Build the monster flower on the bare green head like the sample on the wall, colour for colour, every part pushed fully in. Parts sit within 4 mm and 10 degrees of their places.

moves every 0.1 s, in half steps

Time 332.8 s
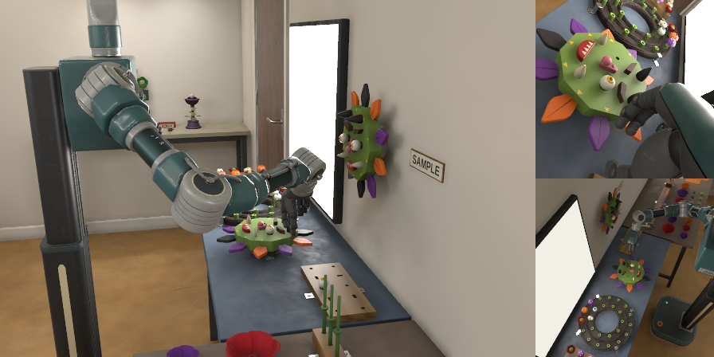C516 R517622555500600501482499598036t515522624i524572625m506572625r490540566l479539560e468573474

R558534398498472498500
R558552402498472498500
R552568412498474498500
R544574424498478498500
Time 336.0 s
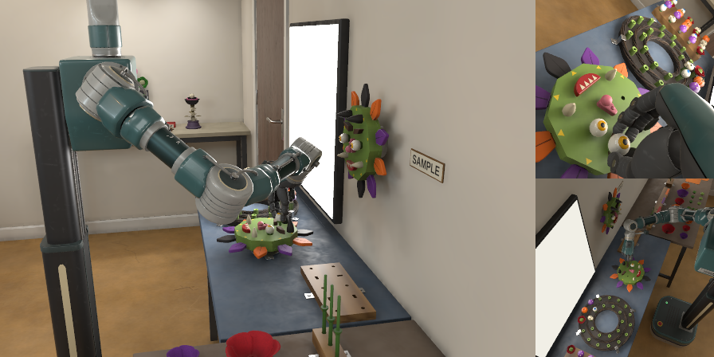C516 R507621582500600498456501590018t515530624i524563625m506563625r490542557l478541551e477577494

R448508606
R454518592
R466526564
R480528538
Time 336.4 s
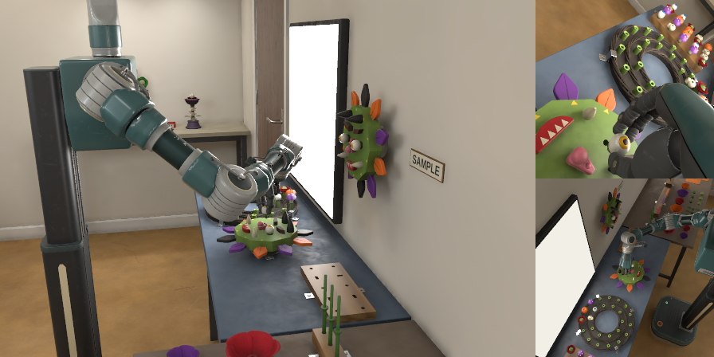C516 R498624601500600499456501590018t515530624i524563625m506563625r490542556l478541551e478581508

R490520516
R496506506
hold
hold
R498500502
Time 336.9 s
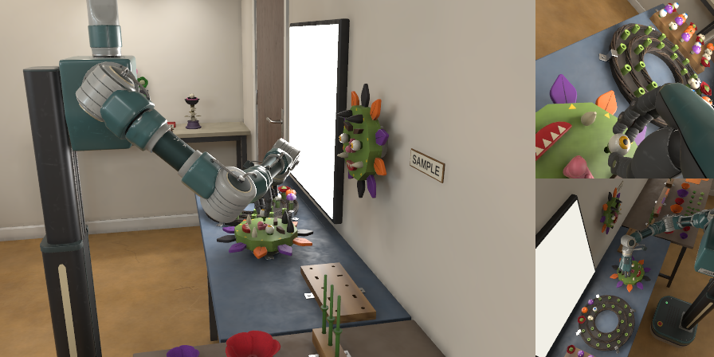C516 R497627603500600499456501590018t515530624i524563625m506563625r490542556l478541551e477583509

R500504502500500502500
R500508502
R498508502500500502500
R496506502
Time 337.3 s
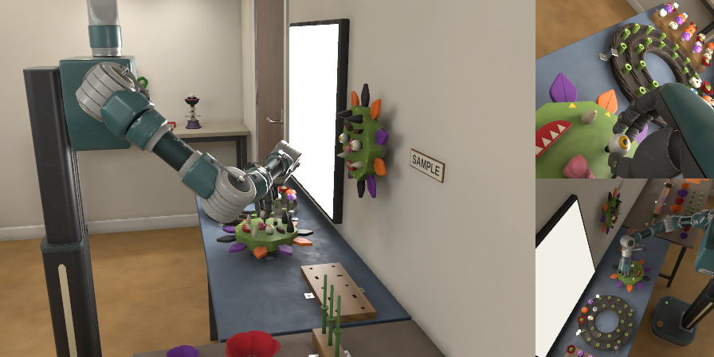C516 R497628603499600499456500590018t515530624i524563625m506563625r490542556l478541551e477583510

R498506502
R498508500
R498508500
R498508502
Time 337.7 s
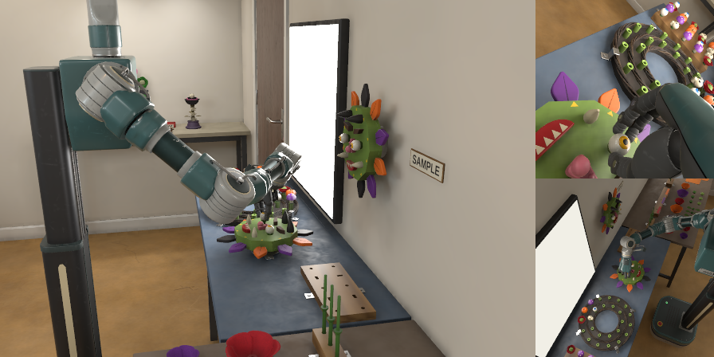C516 R497630603499600499456500590018t515530624i524563625m506563625r490542556l478541551e476584510

R498508502
R498508502
R498508502
R498506502e502496500
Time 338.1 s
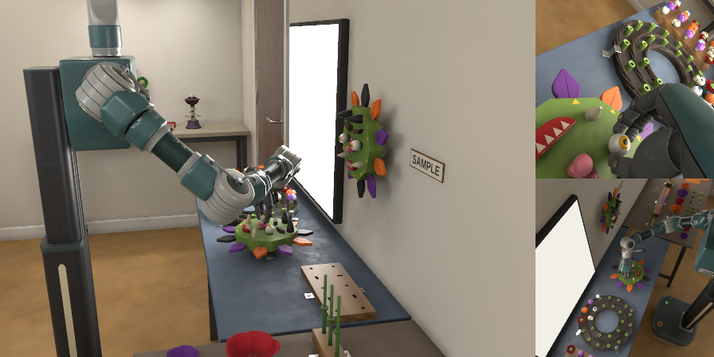C516 R497632604499600499456500590018t515530624i524563625m506563625r490542556l478541551e476584511

hold
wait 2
Rt500506498i500497499m500497499
R498500500t501500500i500500501m500499500
Rt500499500i500501500m500501500
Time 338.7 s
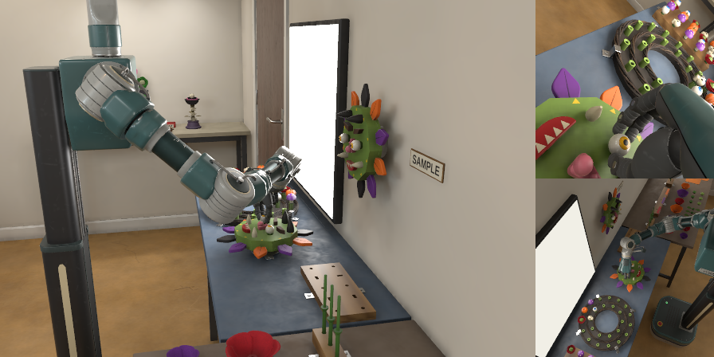C516 R497632604499600499456500590019t515529624i524563625m506563625r490542556l478541551e476583510

Rt500499500i500502500m500502500
Rt500498500i500502500m500503500
Rt500497500i500503500m500503500
R496498502t500494500i500507500m500507500r500500503l500500502
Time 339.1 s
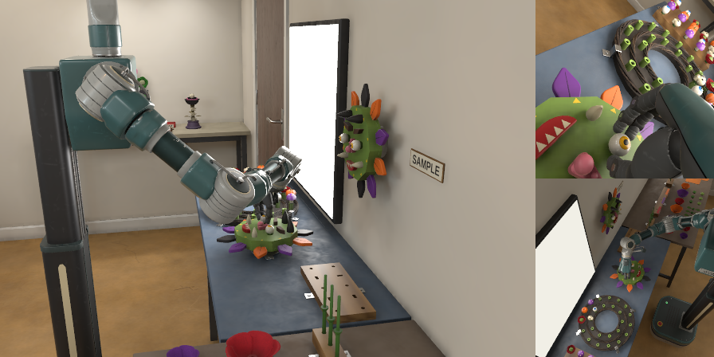C516 R497632603499600499456500590026t515526624i524566625m506566625r490542556l478541551e476584510

Rr500499504l500499503
R498490502r500497505l501498506
R498480502r500499505l500499504
R498464500r500499504l500500502
